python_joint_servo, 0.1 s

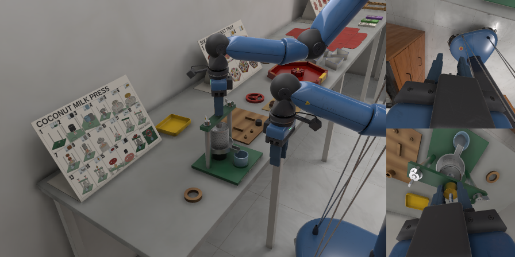R joints -24 33 70 0 -103 -167, 579 6 217, 0 0 -100, -19 98 0, 29. L joints -3 -8 118 0 -110 -20, 380 200 175, 0 0 -100, -40 -92 0, 34. Torso joints 824. Base. Camera 436 1015 788, 19 -82 -54, -98 -19 -6
right.servo_j([-0.420, 0.577, 1.224, -0.005, -1.802, -2.918])
right.gripper.move(0.029)
left.servo_j([-0.055, -0.132, 2.055, -0.004, -1.920, -0.354])
left.gripper.move(0.034)
torso.move(0.824)
base.move(0.000, 0.000, 0.000)

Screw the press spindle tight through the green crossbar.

right.servo_j([-0.419, 0.579, 1.219, -0.003, -1.802, -2.422])
right.gripper.move(0.016)
